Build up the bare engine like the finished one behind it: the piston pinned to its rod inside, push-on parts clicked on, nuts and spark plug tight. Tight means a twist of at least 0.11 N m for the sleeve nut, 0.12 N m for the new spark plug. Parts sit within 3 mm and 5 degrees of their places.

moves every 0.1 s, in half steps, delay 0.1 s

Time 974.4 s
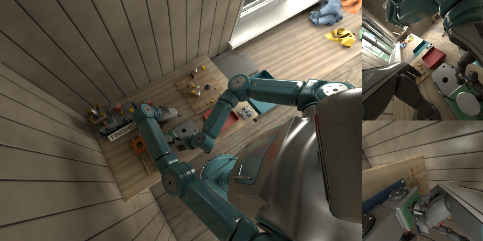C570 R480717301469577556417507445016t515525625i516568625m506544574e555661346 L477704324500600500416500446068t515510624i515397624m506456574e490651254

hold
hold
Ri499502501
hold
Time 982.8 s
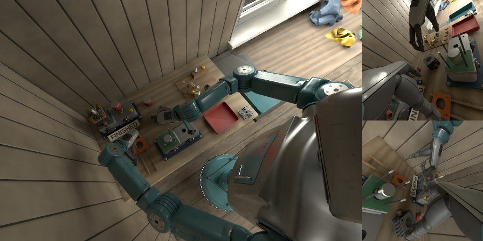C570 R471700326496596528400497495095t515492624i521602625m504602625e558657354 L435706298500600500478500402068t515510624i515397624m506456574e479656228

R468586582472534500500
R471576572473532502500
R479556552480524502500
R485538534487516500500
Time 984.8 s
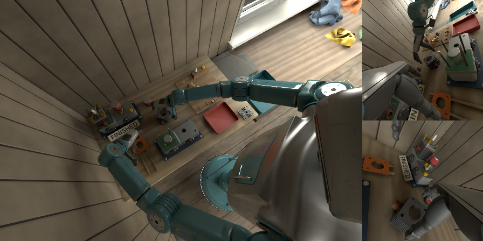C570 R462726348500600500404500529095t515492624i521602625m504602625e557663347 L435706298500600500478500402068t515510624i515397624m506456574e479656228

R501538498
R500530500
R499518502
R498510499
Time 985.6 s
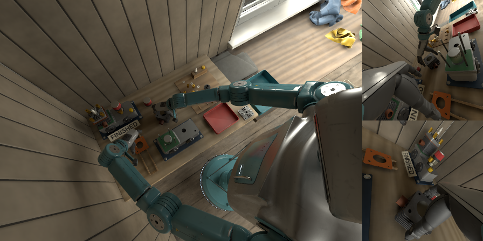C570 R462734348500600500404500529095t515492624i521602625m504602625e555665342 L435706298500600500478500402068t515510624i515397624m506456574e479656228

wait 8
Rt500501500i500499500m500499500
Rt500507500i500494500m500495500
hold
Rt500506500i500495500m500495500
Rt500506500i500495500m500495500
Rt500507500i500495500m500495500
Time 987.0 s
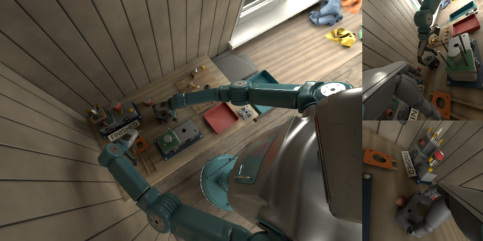C570 R462734348500600500404500529082t515499624i521595625m504597625e555665342 L435706298500600500478500402068t515510624i515397624m506456574e479656228

Rt500507500i500495500m500495500
Rt500501500i500499500m500495500
Rt500511501i500493501m500497500
Rt502530498i499481500m500491500
Rt503547490i499469497m500485498
Rt504551488i499466496m501483498
Rt504550487m501482497
Ri499466495
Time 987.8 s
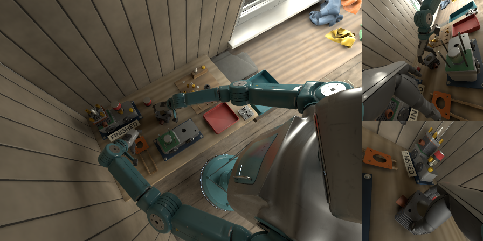C570 R462734348500600500404500529070t515506625i521591625m504592625e555665342 L435706298500600500478500402068t515510624i515397624m506456574e479656228

Rm500482498
R498490499
R498472499
R498438499499498502500e511484537
R497400495500496503500
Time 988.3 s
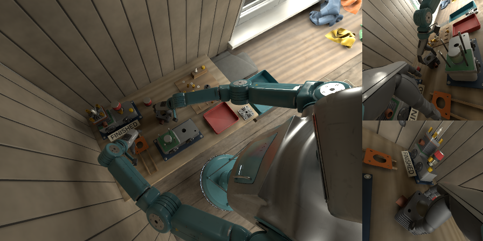C570 R463732348501600500404501529070t515506625i521591625m504591625e556665343 L435706298500600500478500402068t515510624i515397624m506456574e479656228

R500374487499492502500
R503370477500488500500
R506376464500480500500
R510386452500474500500
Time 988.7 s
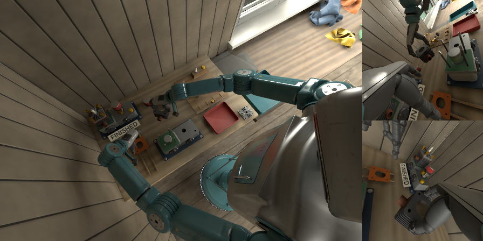C570 R463709344500600501403500523070t515506625i521591625m504591625e558660353 L435706298500600500478500402068t515510624i515397624m506456574e479656228

R513394442499468502500e497464523
R514404434499464502500e493466518
R515418430500460500500e488468508
R515428430500460500500e486472502
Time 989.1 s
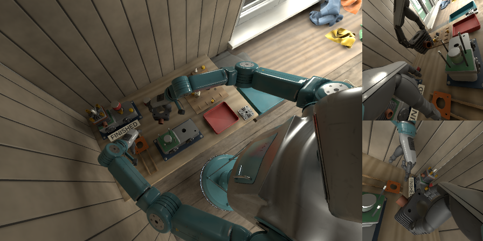C570 R466690332500600500400500499070t515506625i521591625m504591625e558653357 L435706298500600500478500402068t515510624i515397624m506456574e479656228

R515432430500460500500e485474496
R516436428498460499500e482474493
R516440428498462499500e480474489
R515446430500462500500e480476487
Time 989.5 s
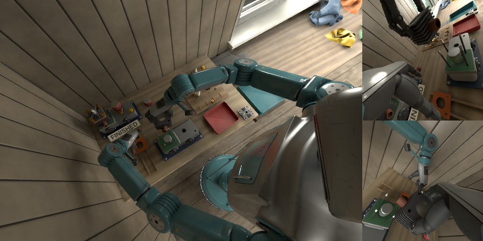C570 R469678318500600500405500470070t515506625i521591625m504591625e555648357 L435706298500600500478500402068t515510624i515397624m506456574e479656228

R513468436499464502500e484488485
R512504443500468500500e491506483
R510532462498478499500e498518486
R505542481e505522494
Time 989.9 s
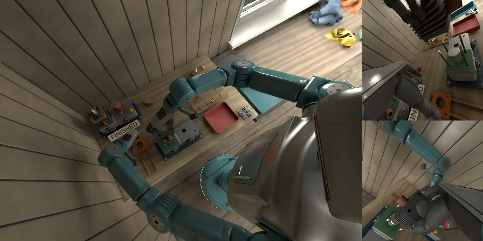C570 R472676305500600501415500448070t515506625i521591625m504591625e552646354 L435706298500600500478500402068t515510624i515397624m506456574e479656228

R504532495500498500500e507518498
R502516501e504508501
R500502500e502500501
hold
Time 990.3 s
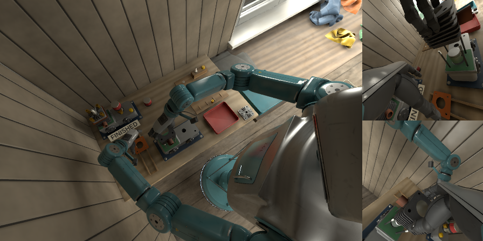C570 R472683304500600500416500446070t515506625i521591625m504591625e552650352 L435706298500600500478500402068t515510624i515397624m506456574e479656228

hold
hold
hold
hold
R501492498
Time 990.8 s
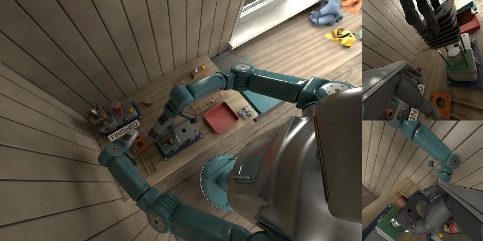C570 R472683304500600500416500446070t515506625i521591625m504591625e552650352 L435706298500600500478500402068t515510624i515397624m506456574e479656228

R501490498
hold
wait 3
Rt502550487
hold
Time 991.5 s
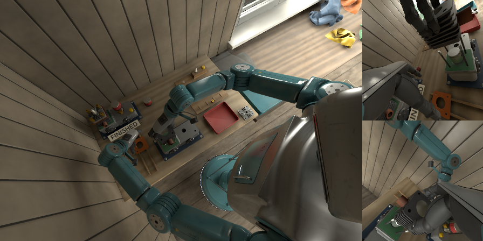C570 R472683304500600500416500446070t515506625i521591625m504591625e552650352 L435706298500600500478500402068t515510624i515397624m506456574e479656228

hold
hold
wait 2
R503494500
R504496498
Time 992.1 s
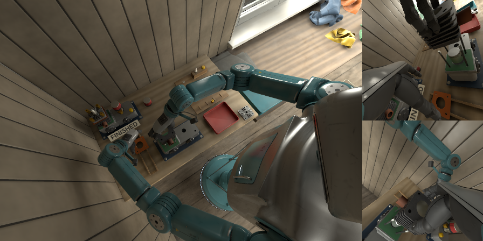C570 R472683304500600500416500446070t514506625i521591625m504591625e552650352 L435706298500600500478500402068t515510624i515397624m506456574e479656228

R504498498
R502500497501500498500
R501502498
R502502497t505549487
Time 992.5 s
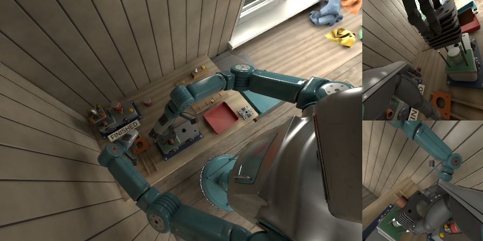C570 R472684303501600501416501446070t514506625i521591625m504592625e553651352 L435706298500600500478500402068t515510624i515397624m506456574e479656228

R503502500
R503504500
R502504501
R501502498
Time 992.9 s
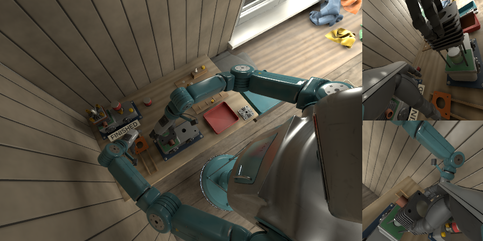C570 R473686303501600501416501446070t514506625i521591625m504591625e553652352 L435706298500600500478500402068t515510624i515397624m506456574e479656228

R501500498
R501500498
hold
hold
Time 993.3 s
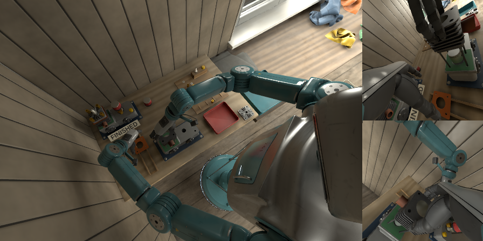C570 R473688303501600501416501446070t514506625i521591625m504591625e553653352 L435706298500600500478500402068t515510624i515397624m506456574e479656228

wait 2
R501494498
R501504498
R501516498
R502526501
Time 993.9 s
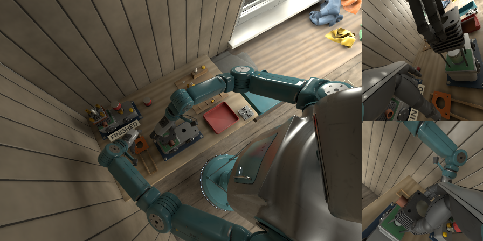C570 R473689303501600501416501446070t514506625i521591625m504591625e553653352 L435706298500600500478500402068t515510624i515397624m506456574e479656228

R503530500
R503526500
R501520498
R501514498
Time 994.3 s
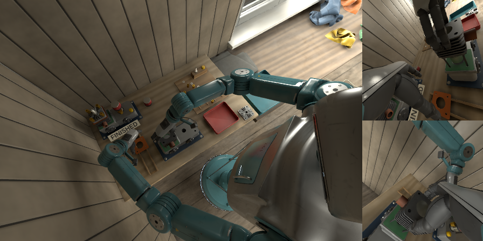C570 R473696303501600501416501446070t515506625i521591625m504591625e555657351 L435706298500600500478500402068t515510624i515397624m506456574e479656228

R501512498
R501514498
R501518498
R501524498
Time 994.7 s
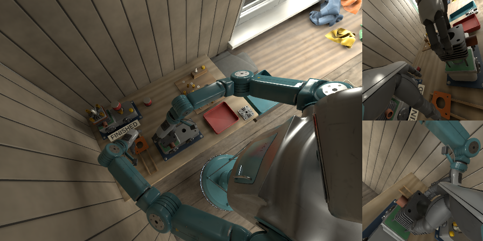C570 R473701303501600501416501446070t515506625i521591625m504591625e555659350 L435706298500600500478500402068t515510624i515397624m506456574e479656228

R501530498
R501530498
R501524498
R501514498
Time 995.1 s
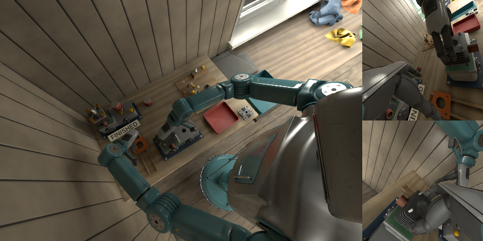C570 R473708303501600501416501446070t514506625i521591625m504591625e556662348 L435706298500600500478500402068t515510624i515397624m506456574e479656228

R501504498
R501498498
hold
hold
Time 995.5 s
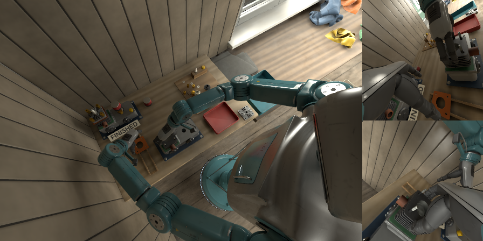C570 R473711303501600501416501446070t514506625i521591625m504591625e557663348 L435706298500600500478500402068t515510624i515397624m506456574e479656228

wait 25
R501498498t502526497i500482499m500491499
Rt500499500i500499500m500499500
Ri500501500m500501500
R503498500t500499500i500502500m500502500
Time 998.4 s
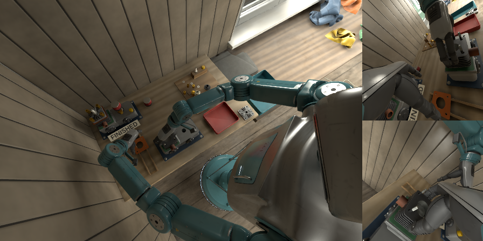C570 R473711303500600501416501446073t514503624i521591625m503592625e557663347 L435706298500600500478500402068t515510624i515397624m506456574e479656228

Rt501500500i500502500m500503500
Rt500499500i500503500m500503500
Rt501492499i500508500m500508500
Rt501488499i500508500m501512500
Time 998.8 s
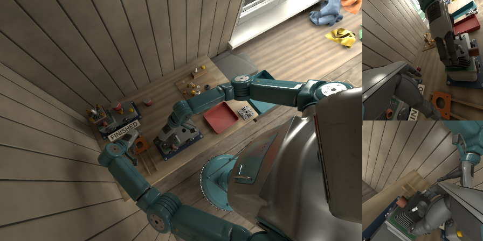C570 R473711303501600501416501446077t515502624i521594625m503595625e557663348 L435706298500600500478500402068t515510624i515397624m506456574e479656228

Rt501492500i500507500m501508500
Rt500497501i500502500m501502500
R500492500t500502501i500499501m500498500
R500476500i500497500m500496499
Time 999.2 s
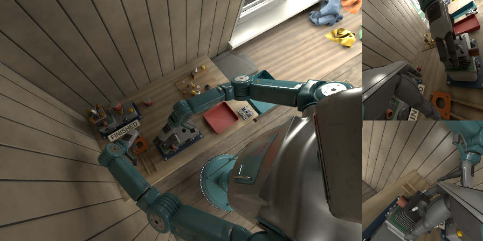C570 R473711303501600501416501446096t515492624i521603625m504604626e557663348 L435706298500600500478500402068t515510624i515397624m506456574e479656228

R500450500t500502500i500497500m500496500
R500426500m500497500e488464518
R500420500
R500436500
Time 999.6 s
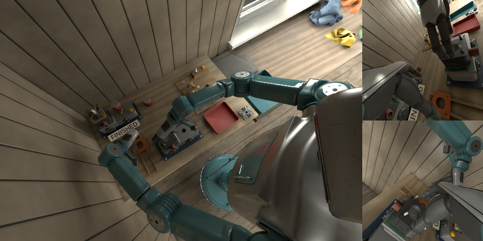C570 R473699303500600501416501446091t515494624i521599625m504600625e556659350 L435706298500600500478500402068t515510624i515397624m506456574e479656228

R500458500
R500476500
R500488500
R500496500
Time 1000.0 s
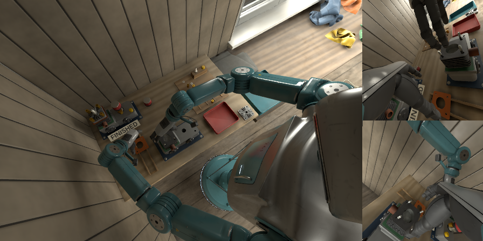C570 R473691303501600501416501446090t515494625i521599625m504600625e554654352 L435706298500600500478500402068t515510624i515397624m506456574e479656228

hold
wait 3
R499502502
hold
R500502500
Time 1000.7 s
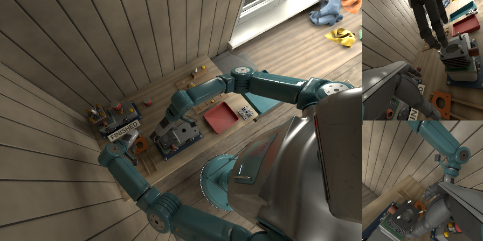C570 R473691303501600501416501446090t515494624i521599625m504600625e554654352 L435706298500600500478500402068t515510624i515397624m506456574e479656228

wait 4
B500501499
B501504492
B502511480
B503519465
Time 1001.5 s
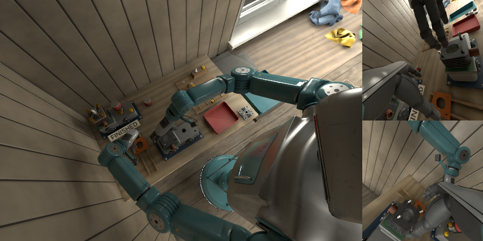C570 R473691304501600501415501447090t515494624i521599625m504600625e554654351 L435706299500600500477500403068t515510624i515397624m506456574e478656228

B505527452
B507533442
B508537434
B509538430
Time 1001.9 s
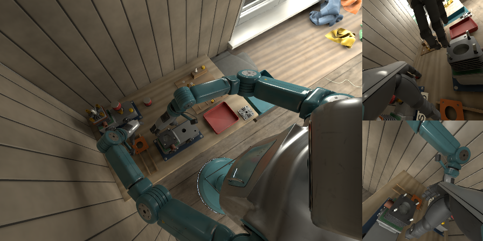C570 R473691311501600501409501459090t515494624i521599625m504600625e560654347 L435706311500600500464500407068t515510624i515397624m506456574e468656235

B509539429
B509538431
B508534437
B506529446
